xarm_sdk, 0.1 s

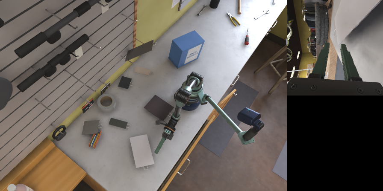R 327 319 61, 69 67 -27, -19 -19 -96, 27. Camera 598 712 1448, -18 -48 -86, -96 26 6
arm.set_servo_cartesian([327.4, 318.9, 61.1, -105.4, -0.4, -45.7])
arm.set_gripper_position(288)

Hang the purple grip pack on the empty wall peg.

arm.set_servo_cartesian([327.6, 319.5, 51.3, -105.6, -0.1, -45.5])
